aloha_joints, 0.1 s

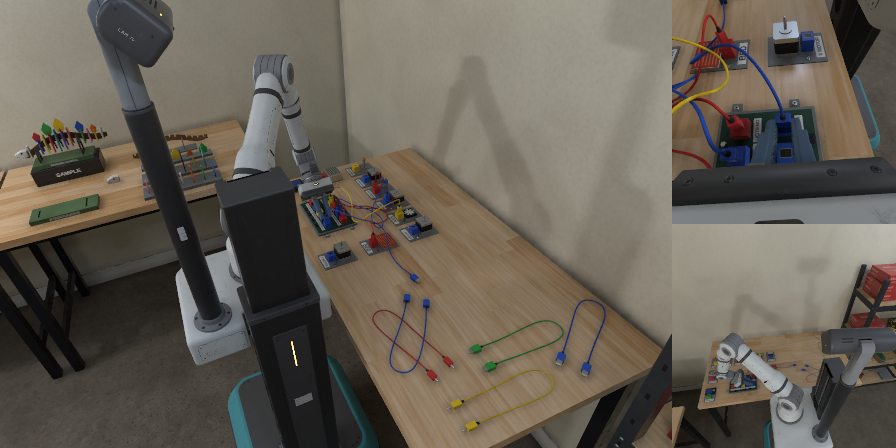R joints 35 47 112 153 -64 167, 293 -274 44, -73 0 -68, 0 100 0, 16. Torso joints 497. Base. Camera -868 101 910, 76 -27 -60, -38 -92 -7
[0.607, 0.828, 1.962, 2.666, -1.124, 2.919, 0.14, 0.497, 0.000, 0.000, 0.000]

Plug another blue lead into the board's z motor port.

[0.613, 0.823, 1.973, 2.669, -1.094, 2.915, 0.00, 0.496, 0.000, 0.000, 0.000]
